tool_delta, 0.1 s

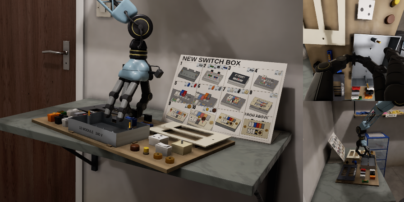R -43 282 1197, -2 100 -3, -66 -4 -75, 13, tips 0 -20 175, 30 96 176, 0 16 176, -30 96 176. Camera 374, 1 20 98, 100 -4 0

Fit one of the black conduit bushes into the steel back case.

R501501505499500500487t500508497i500500500m500487495r500500500
